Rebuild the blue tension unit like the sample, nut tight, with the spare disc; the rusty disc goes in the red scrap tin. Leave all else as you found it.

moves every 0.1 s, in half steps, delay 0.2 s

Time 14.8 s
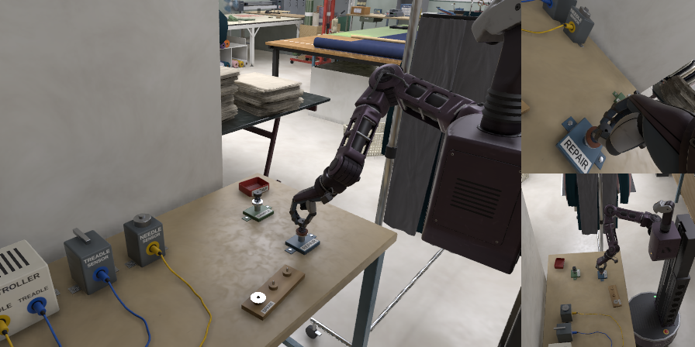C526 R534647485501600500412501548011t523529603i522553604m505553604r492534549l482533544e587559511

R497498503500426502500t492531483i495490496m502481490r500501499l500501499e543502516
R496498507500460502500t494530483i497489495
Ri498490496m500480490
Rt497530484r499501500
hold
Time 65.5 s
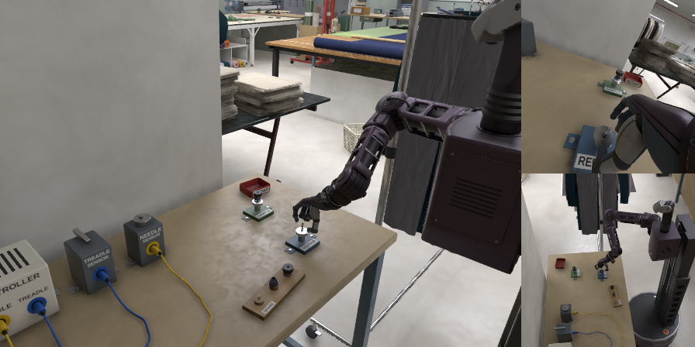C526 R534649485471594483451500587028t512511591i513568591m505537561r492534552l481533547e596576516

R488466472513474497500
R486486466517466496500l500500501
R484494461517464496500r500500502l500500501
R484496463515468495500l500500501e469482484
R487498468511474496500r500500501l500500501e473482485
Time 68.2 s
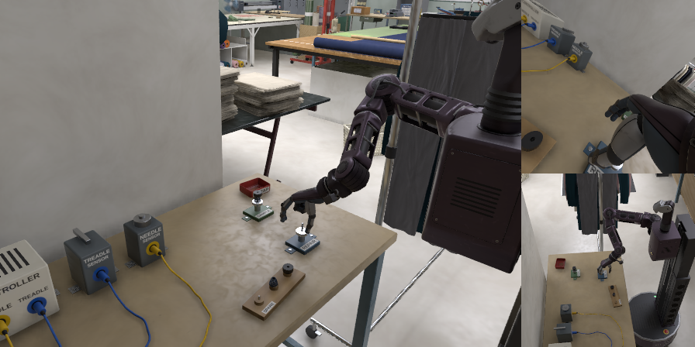C526 R528640470481598494417488555056t513506605i520574605m505575605r492534556l482533550e584565510

R485500459517466496500t500503500i500497500m500496500r499500500l500499500
R485500459517466496500r499500500
R483498459515466495500t500501500i500498500m500498500r500500501e478498480
R483498457515466495500t500508499i499496499m500496499r501500498l500500498e483510486
R485500457515466495500t500501500i500499500m500499500r501500500l501500500e484516488
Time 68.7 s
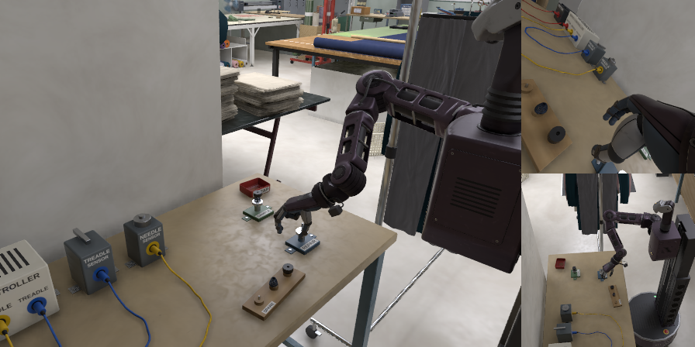C526 R524641461486599503405485526039t513514605i520565605m505566605r491534555l482533550e576562504

R485500459517464496500l500500501e483512486
R485500459517464496500l500500501e481510483
R483500457515464495500i500501500e481508483
R483498457515466495500e481510483
R485500459515466495500e483512484
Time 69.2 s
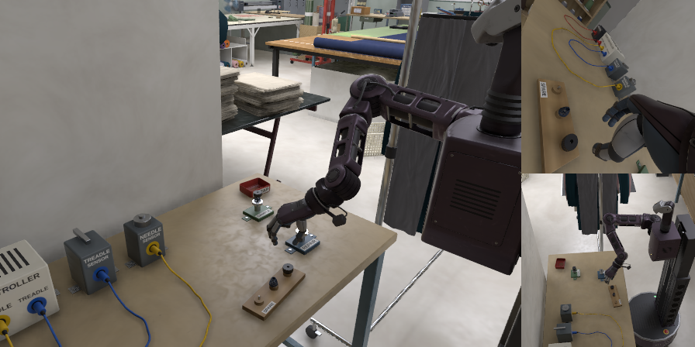C526 R520641452487598514401488494035t513516605i520564605m505564605r492534555l482532550e571564500

R487500460517466498500e483510484
R490502465517466498500e484510482
R490502471517464496500e489510487
R490512473514468495500e490522489
R488526471509478498500e487538487
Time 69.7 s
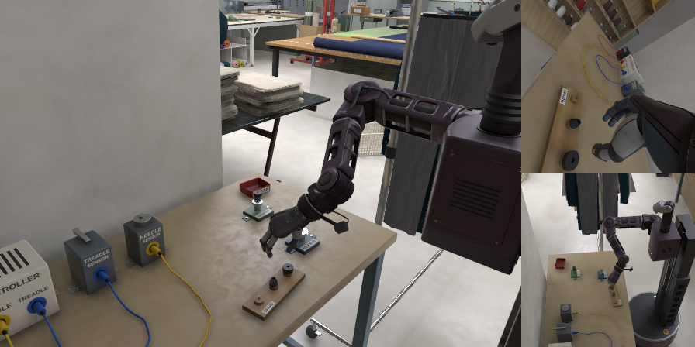C526 R516641442485596523407494464036t513515605i520564605m505564605r492534555l482533550e567566496

R490540471506486499500e489554487
R494546482e499566496
R498540491e506560501
R500526498e506538501
R500512498
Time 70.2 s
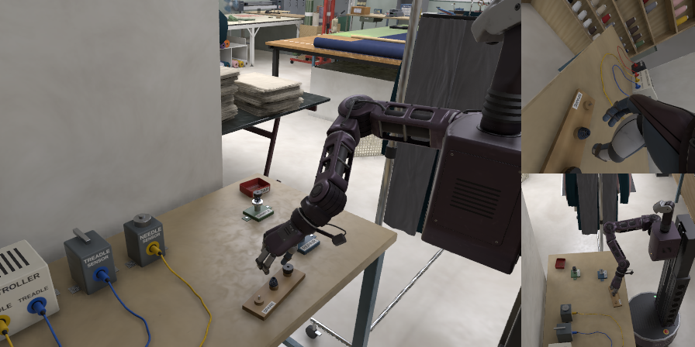C526 R514648436483594528415500448036t513515605i520564605m505564605r492534555l482533550e565576493

R500504498
hold
hold
hold
hold
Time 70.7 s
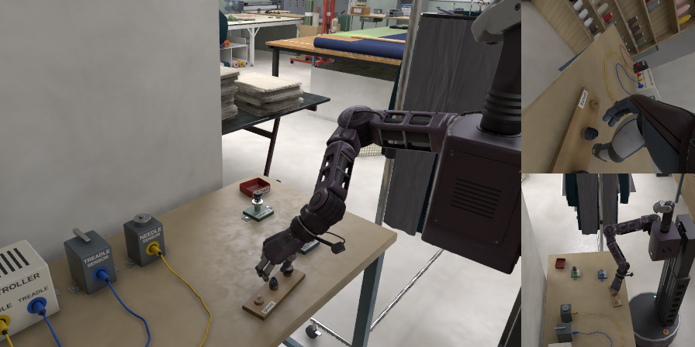C526 R514651436482594528415500448036t513515605i520564605m505564605r492534555l482533550e565581493

R500512498t500512500i500488500m500488500
R500526498
R501530496t500513500i500487500m500487500
R500522498t500504499i499498499m500498499e506530499
R500514498t500505498i499497499m500498499r500500498l500501498e510530502
R500508500t500502499m500498499r499500500l501500500e511526505
R500504498t500504499i500496499m500496499r500500499l500500499
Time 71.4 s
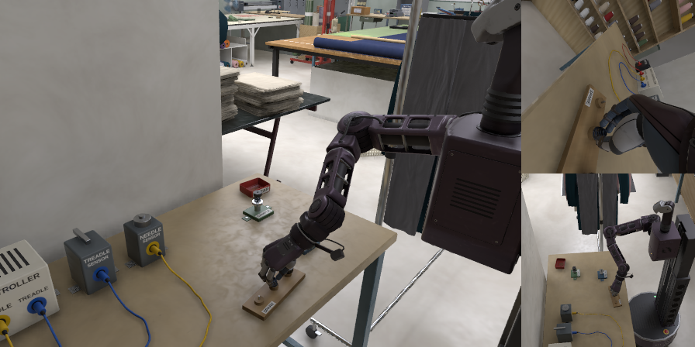C526 R514656436483594528415500448012t513527605i520552605m505552605r492534555l482533550e566587493

Ri500496500r500501498l500500499
Ri500497500r500500498l500500498
Rt501504499r500500498
Rr500500498l500501498
hold
R502492500
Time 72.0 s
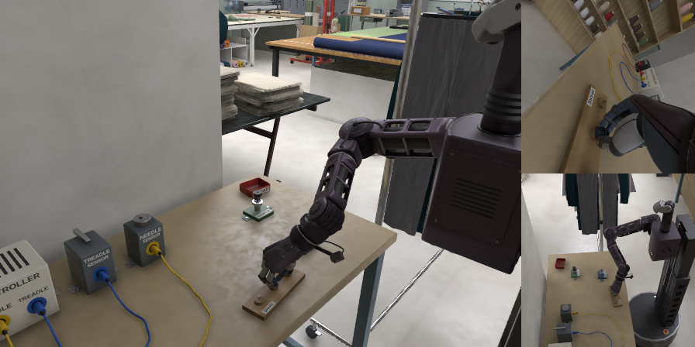C526 R514657436482594528415500448011t512527604i520551605m505551605r492534552l482533547e567589493

R502478500
R501454502
R504436509
R514430528500506500500
R523438549500512500500
R530458571500522500500
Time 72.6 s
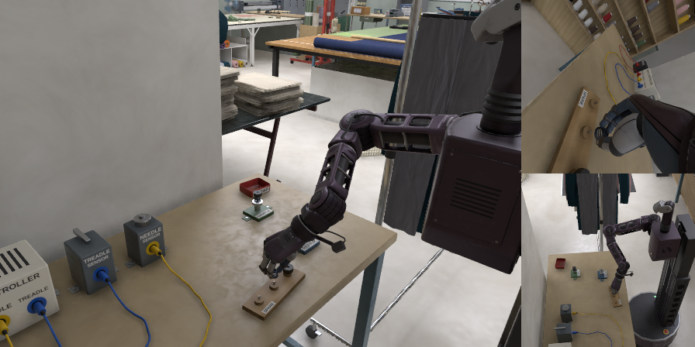C526 R514647438482594528415500448011t513527604i520551605m505551605r492534551l482534546e568580497

R535478586500530498500
R541494596500532498500
R542498598500530500500
R542500600500530500500
R541500598500530500500
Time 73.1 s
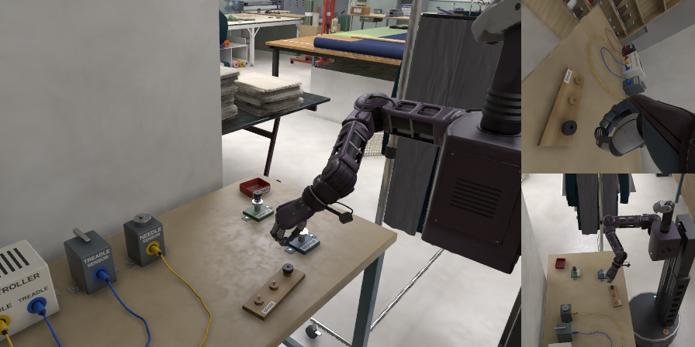C526 R522640455488594531406500465011t513527604i520551605m505551605r492534551l482534546e579575507

R539500594502530499500
R535502584502526499500
R525510559502518499500
R513520532500510500500
R504522509
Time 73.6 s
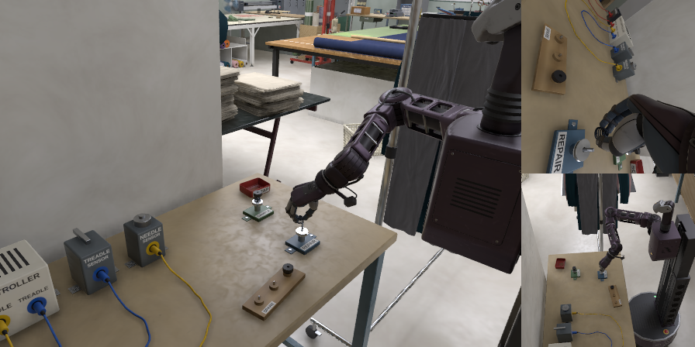C526 R533640482497594533400500491011t513527604i520551605m505551605r492534551l482534546e600575518

R500514500
Rm500499500
R500502498
hold
hold
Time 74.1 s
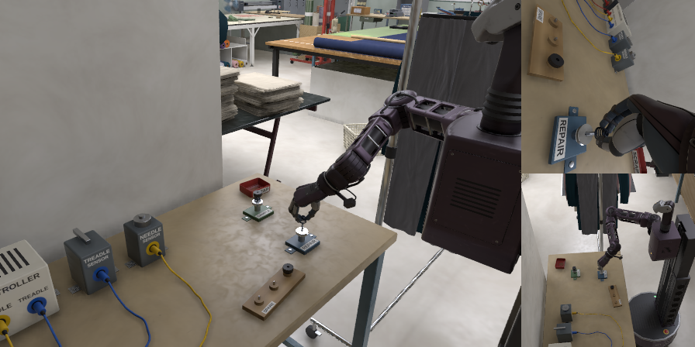C526 R534644484498595533400500494011t513527604i520551605m505551605r492534551l482534546e601577518

R499498498
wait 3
R499504496
R499510496
R499516496
R499520498
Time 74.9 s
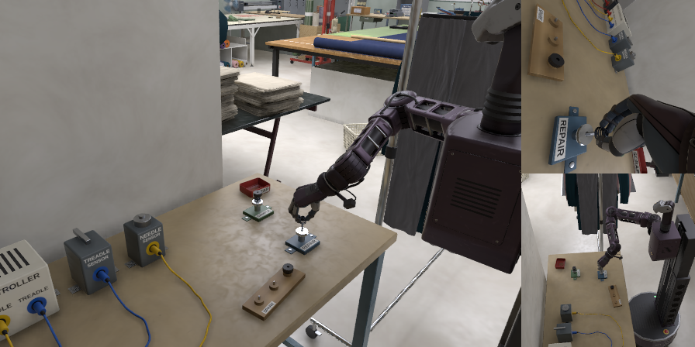C526 R534644484498594533400500494011t513527604i520551606m506551605r492534551l482534546e601577518

R500520498
R500518498
R501514496
R499512496
R499508498
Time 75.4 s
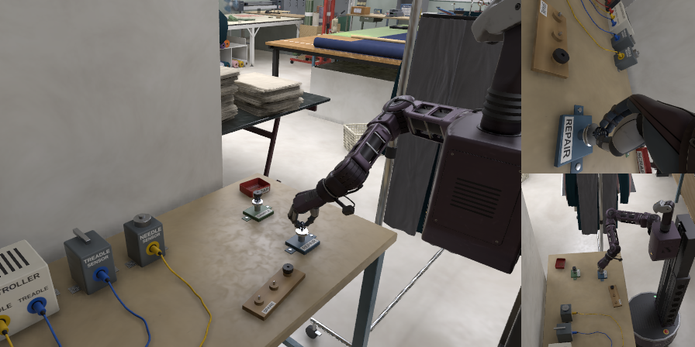C526 R534649484498594533400500494011t513527604i520551606m506551605r492534551l482534546e601580518

hold
hold
hold
hold
R500500498t500502500i500499500
R500502498t500501500i500500501m500499500
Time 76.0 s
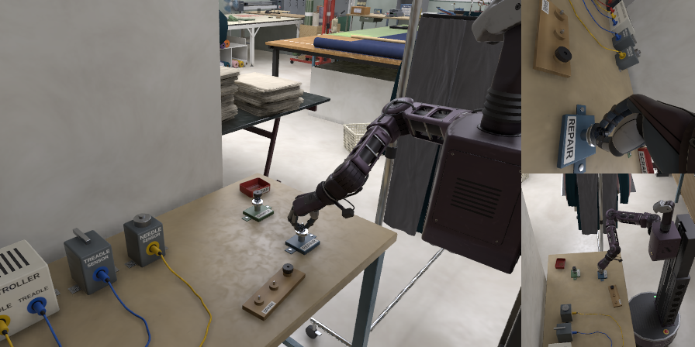C526 R534651484498594533400500494011t513527604i520551605m505551605r492534551l482534546e600582517

Rt500498500i500502500m500502500
R500498498t500496500i500504500m500505500
R500484498t500489500i500512499m500512500r500500501l500500501
R499468496t500484500i500516499m500516500r500500502
R496450489498498500500t500488500r500499502
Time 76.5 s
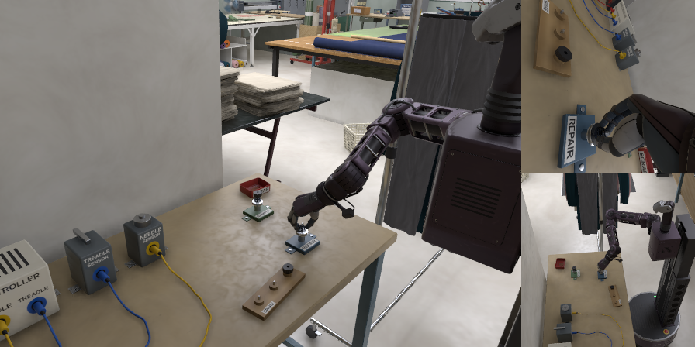C526 R534651484498594533400500494015t512525604i520553606m506553605r492534551l482534546e600582518

R491446475494494499500i500507500m500507500r500500502l500500501
R483460449488484497500i500502500r500500502l501499503
R475482422481476495500r500500502
R470496409475472492500
R467498404473470492500
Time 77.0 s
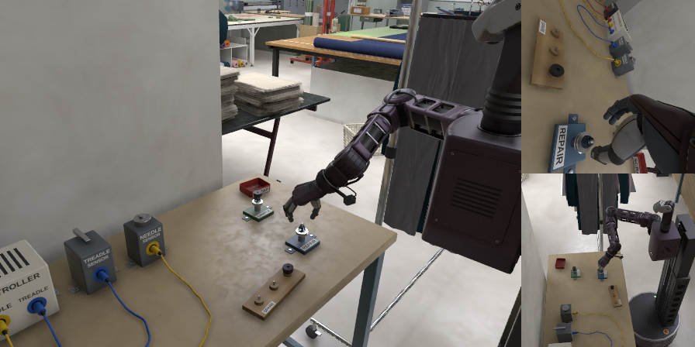C526 R532641479497596529401500489045t512511604i520569605m506568605r492534554l482534548e599575518

R469500406475470494500e450496476
R472502411474472496500e453498474
R476516427479478495500e462510479
R482532444484484496500
R491544467492490498500
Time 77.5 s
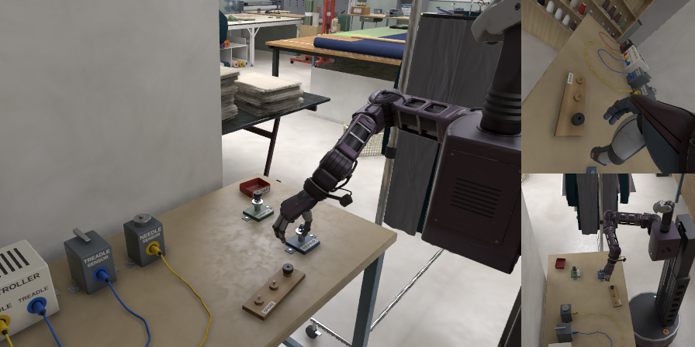C526 R525641456499600507407501464045t512510604i520568605m506568605r492533555l482533550e586574512

R497546485
R499536494
R500520498
hold
hold
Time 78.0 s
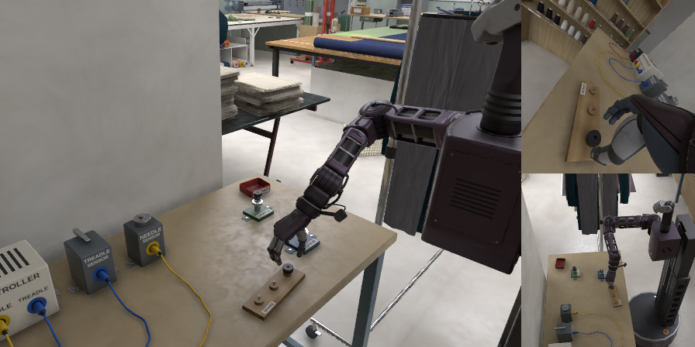C526 R522650448500600500410500457045t512510604i520568605m506568605r492533555l482533550e582582508

hold
R499500498
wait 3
R500512498t500512500i500488500m500488500
R500526498
R500532498t500512500i500488500m500487500
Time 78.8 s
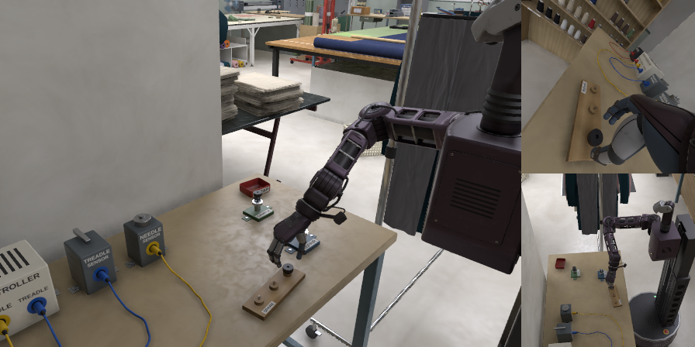C526 R522651448500600500410500457045t512511605i520568605m506568605r492533555l482533550e582583508

R500526498t500509500i500495500
R500516498t500504500i500495500m500495500
R500508498t500501499i500499500m500498499
Rt501505498i499497499m499496498r500500499l500500499
Rt501511496i499496498m499494497r500500497l500500498
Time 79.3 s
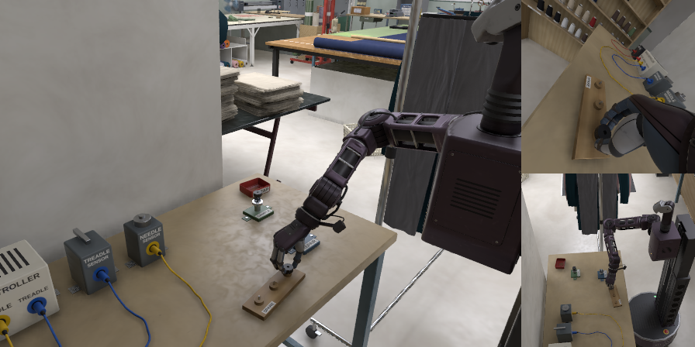C526 R522657448500600500410500457020t512522605i520555606m506555606r492533555l482533550e582587507

Rt501512497
R500498498t500510497l501500498
R500480498t500507499i500497500m500495499r500500498l501500498
R500458500r500500498
R503432513r500500498l500500498
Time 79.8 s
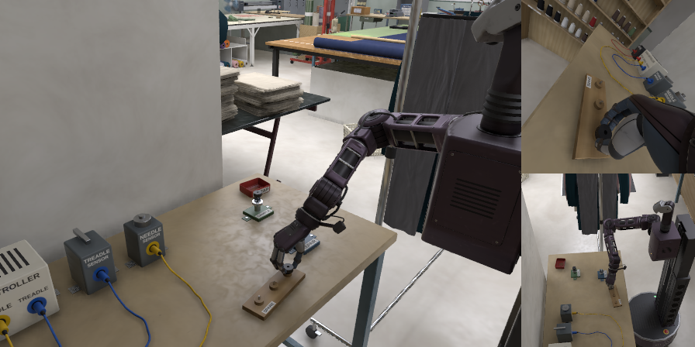C526 R523657449500600500410500457018t513523604i520554605m505555605r492533553l483533548e582587507

R510420529500502500500t500508498r500500498l500500498
R518432556500514500500
R527456578500526500500
R533480596500532500500t500510498m500494498r500501498l500501499
R533492604500532500500t499508498m500495498e580482533
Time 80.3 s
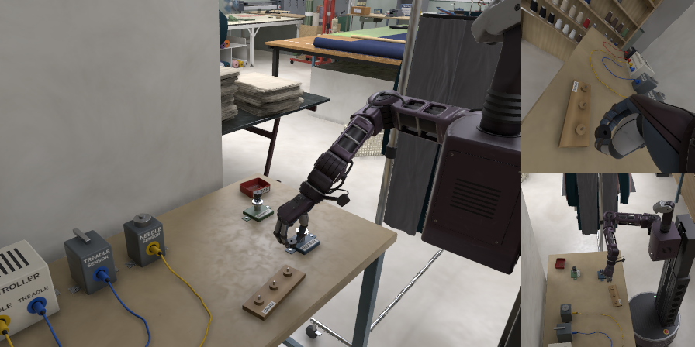C526 R525641457500600500407500463019t513523604i520554605m505555606r492533550l483533545e587576512

R533498602500530498500l500501499e578488527
R529502593500526498500r499501499l500501499e571492521
R521512567502518499500t500508498e549506512
R512522538502510500500e529512507
R505522514e512510503
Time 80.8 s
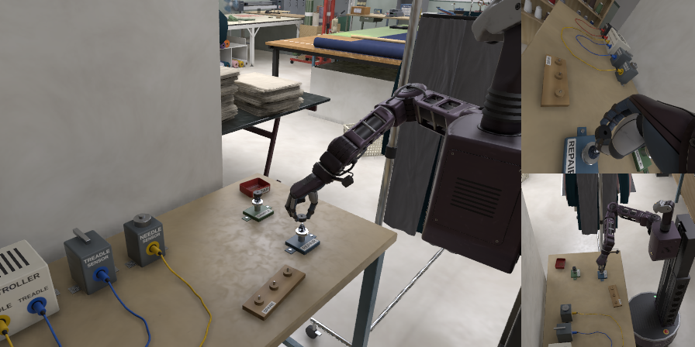C526 R533640482500600499401500487019t512523604i520554605m505555606r492534548l482535544e607572520

R501516502500502500500
hold
hold
hold
hold
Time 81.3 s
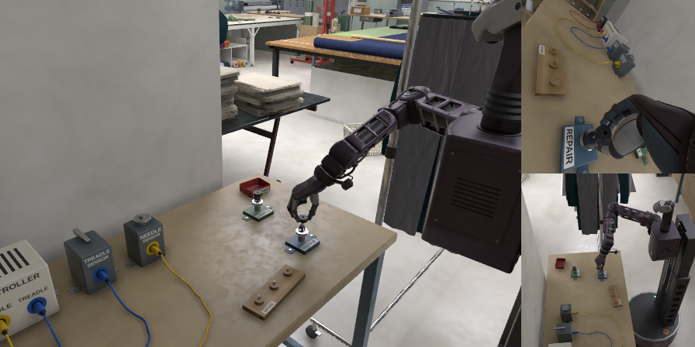C526 R534644485500600500400500490019t512523604i520554605m505555606r491535548l482535543e610574521

hold
R499502496
R497506495
R497510495
R499508498
R500508498
R501508496500506500500
R499508496500538498500t501510498i499497499r500501499
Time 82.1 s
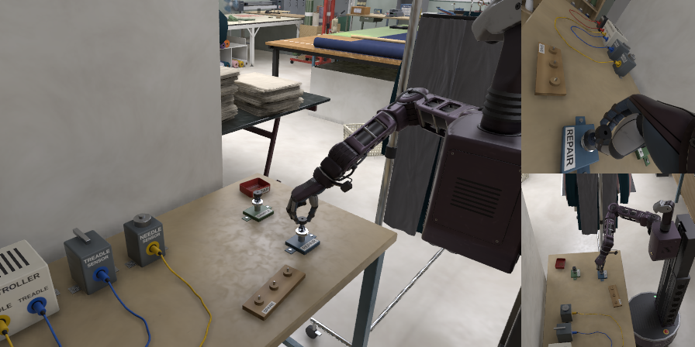C526 R534645485500600500400500490018t512523604i520554605m505555606r491535548l482535543e609576521

R500506498500574498500t501512497i499496499m500495498
R500504500500596500500m500494498
R500504498500602500500r500501500e439524479
R501504496500602500500e402468471
R499506494500602498500e369406455
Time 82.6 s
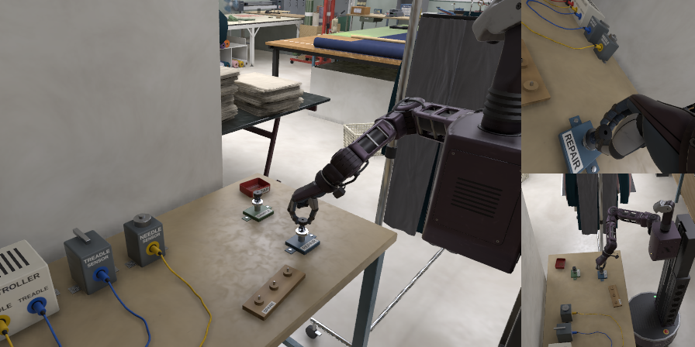C526 R534646485500600499408500539018t512523604i520553605m505554605r491536547l482535543e603584518

R500504498500602498500
R502502500502598499500e373390412
R502500500504564499500
R502500500502528499500e470474472
hold
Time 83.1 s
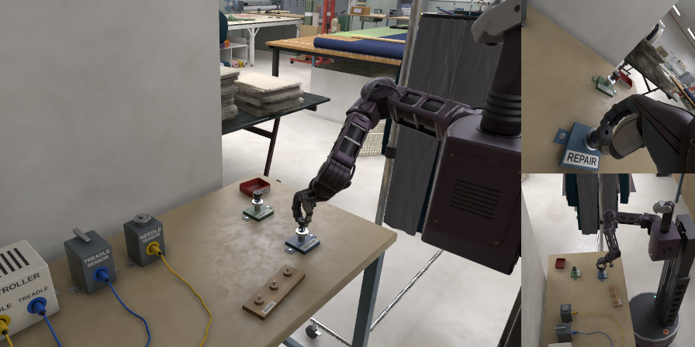C526 R534646485500600499461501592018t511524604i520554605m505555605r492536547l482535543e579565506

R502502500500502500500
hold
hold
R502500499t501505499i499498499m500496499e499492498
R502500499500502500500t500499500i500499500m500499500e492486490
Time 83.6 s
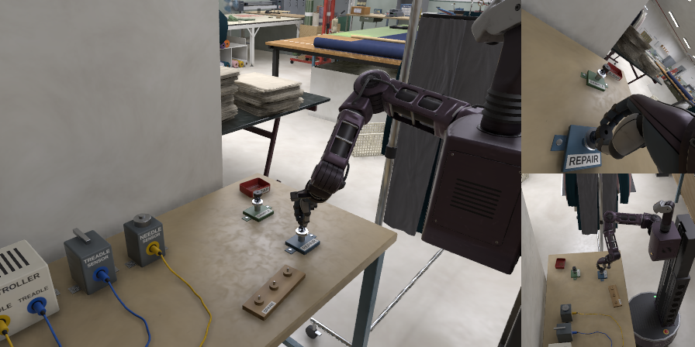C526 R534646485500600500473500596018t512524604i520554605m505555605r492536547l482535543e575562503

R502500499500514500500t500498500i500502500m500502500e484482482
R500500500500530500500t499496500i500504500m500505500e475484474
R502500509500538498500t500493500i500510500m500508500r500500501l500500501e477484474
R500500518500534498500t500492500r500500503l500499503e484484480
R489498520500522500500i500505500r500499504e491490488
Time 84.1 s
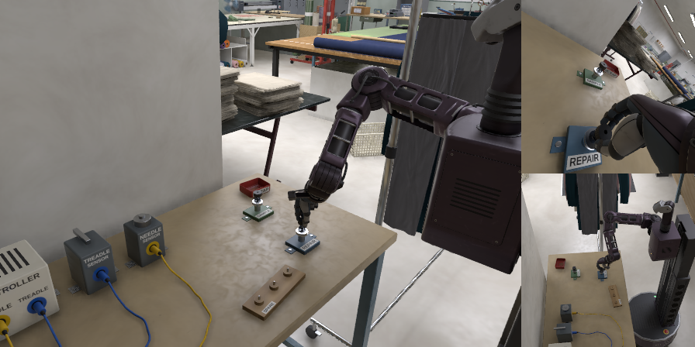C526 R534646485500600500483500599023t513521604i520556605m505557605r492536547l482535543e572558500

R479498518r500498506l500498504
R481500520t501502500l500499503
R488500524t502506500r500500502l501499503
R502500527t501508500r500500502
R514500526t500510500
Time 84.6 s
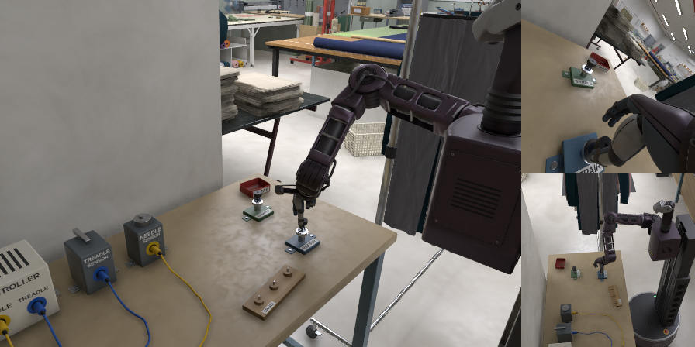C526 R531646490500600499499501600043t513507605i520563605m505564606r492534554l482533548e570557497

R527500517t498510499l500500501
R534500504t494508499
R533500489t491504499
R526500477t491499500e494488490
R512500468t493495501
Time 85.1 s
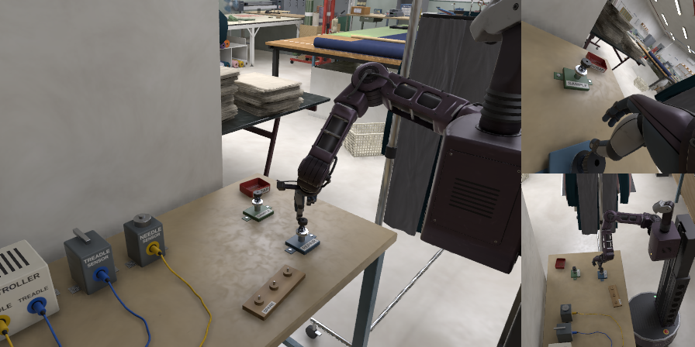C526 R534646495500600500500500600030t519520604i520563605m505564606r492534555l482533550e573556500

R498500465t496493501
R485500470t499493501
R478500480t502493501
R472500495t505494501
R470500505t507496501
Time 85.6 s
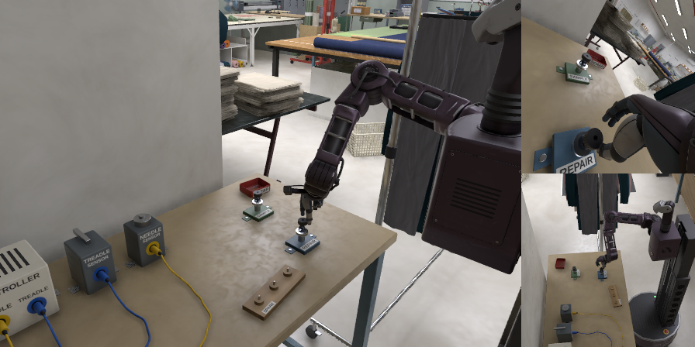C526 R536646489500600500499500600032t506518604i520563605m505564606r492534555l482533550e571555497

R475500519t508500500
R487500528t507504500
R503500530t505506500
R514500526t502508500
R525500516t498509499
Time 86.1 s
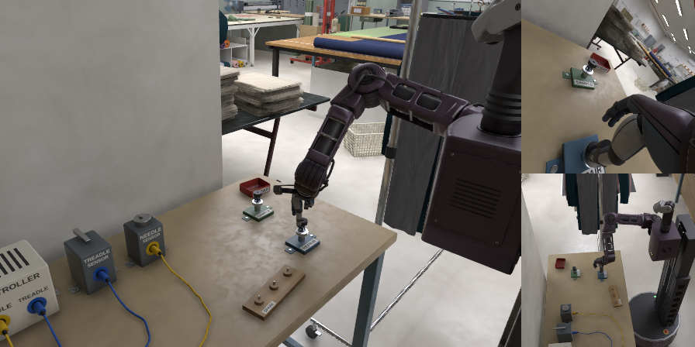C526 R531647490500600500499500600043t514508605i520563605m505564606r492534555l482533550e569556496

R534498506t495508499
R535500492t493505499
R530500478t491499500
R514502466t490494501
R498502465t492491501
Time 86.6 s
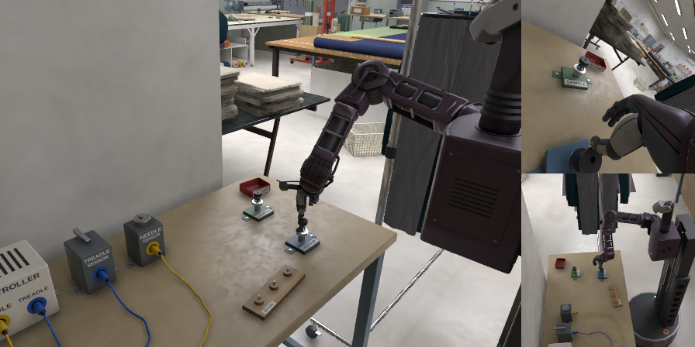C526 R535646494500600500500500600028t519523603i520563605m505564606r492534555l482533550e573555500

R485502470t496489502
R478502478t500489501
R482500488t503492501
Rt506495501
Rt506499501
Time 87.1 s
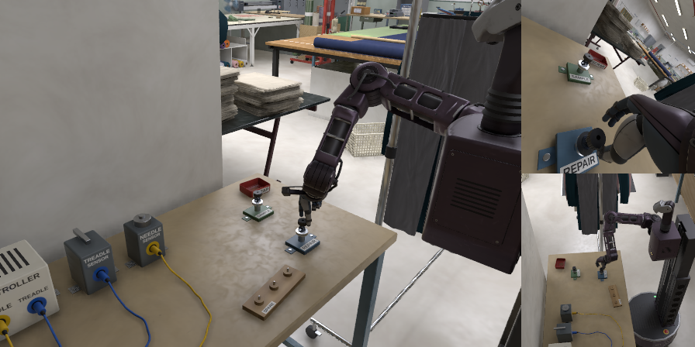C526 R535647488500600500499500600036t505515604i520563605m505564606r492534555l482533550e570556497

Rt504502500
Rt502505500
Rt501505500
Rt501505500
Rt501506500
hold
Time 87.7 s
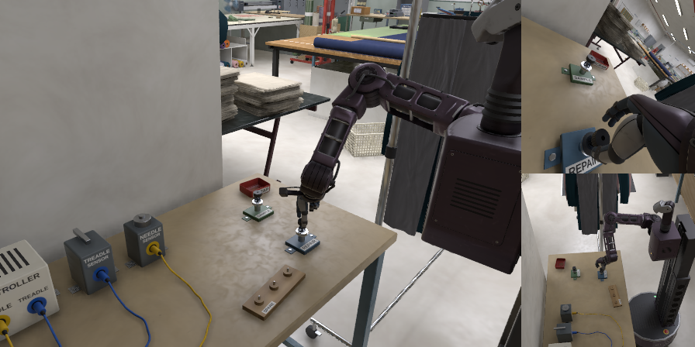C526 R534647487500600500499500600039t512512605i520563605m505564606r492534555l482533550e569556496

R493498503500494500500t501506499
R480498506502484500500t501507499
R474500514502474500500
R475500521502472500500t502509499
R485500527500472500500t502510499e523502524
R497500528500470500500t499510499e531504532
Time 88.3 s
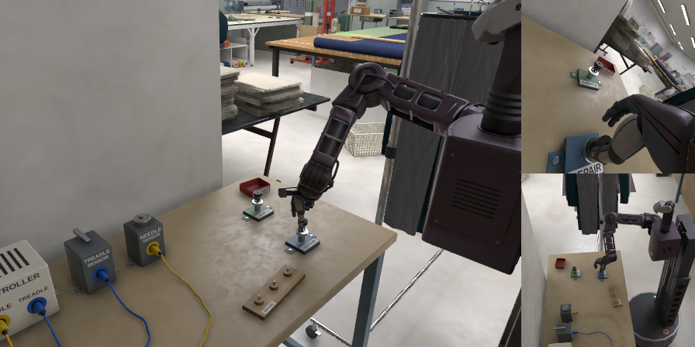C526 R531647489500600500487500599039t513511605i520563605m505564606r492534555l482533550e569556496

R511500523500470500500t498507499e535498533
R520498513500470500500
R523498499500470500500t496500500
R522500487500470500500t497497501
R518500477500470500500t498494501e526508522
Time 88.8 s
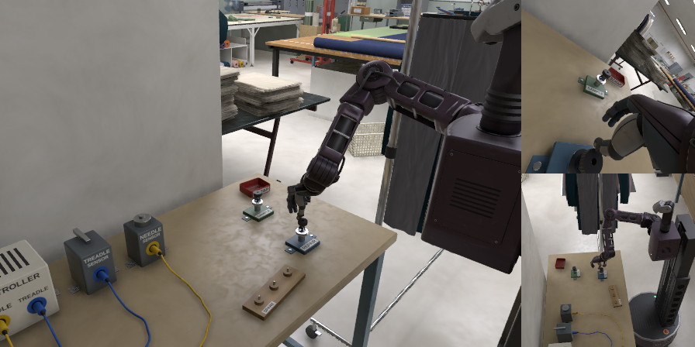C526 R531647494500600500463500593028t514522603i520563605m505564606r492534555l482533550e576555503

R509500469500472500500t499491501e517516516
R498500467500472500500t501489501e506512508
R485500466500470500500t502490501e500510502
R474500469500470500500t504492501e501516504
R468500480500472502500t505497501e508522510
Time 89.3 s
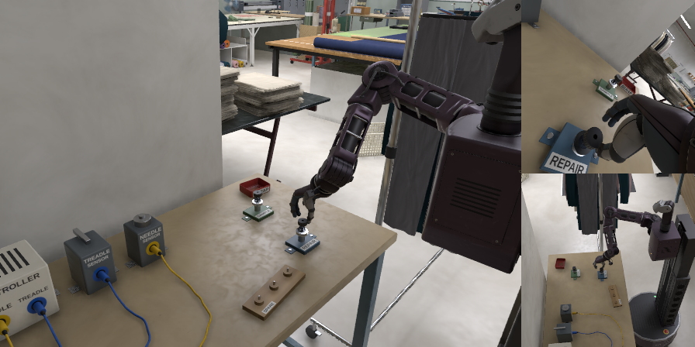C526 R534647489501600500441500581034t509516604i520563605m505564606r492534555l482533550e580556506

R467500492500472502500t505500500e517524516
R470500505500472500500t503503500e522522520
R478500513500472500500t502505500e531522524
R487498522502472500500t500506500e537520525
R499500522502470500500t497506500e546518530
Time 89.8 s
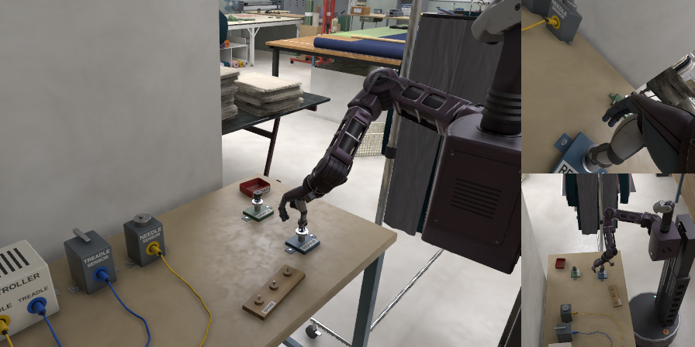C526 R526647486501600500423501563041t516509605i520563605m505564606r492534555l482533550e583561509

R509500521500470500500t494506500e549518528
R521502515500470500500t492503500e551520527
R530504503500472500500t490499500e552524525
R531502489500472500500t491494500e548522522
R526500475500470500500t494492500e538524515
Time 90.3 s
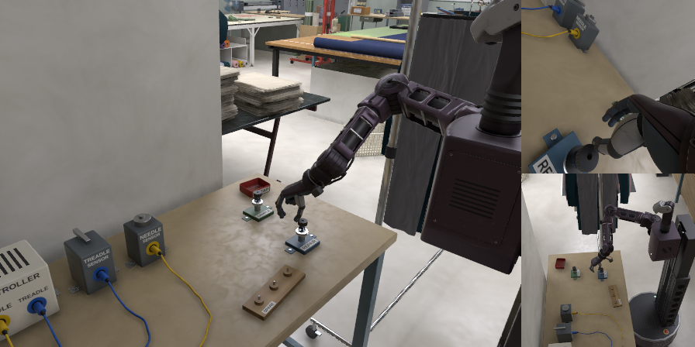C526 R527647491500600500409500542028t516523604i520563605m505564606r492534555l482533550e593566515

R514500466500470500500t498491500e526524510
R502500464500470500500t501494500
R492500465498472500500t503496500
R483500467500472500500t505499501e490508498
R475500476500472502500t506502501e490508498
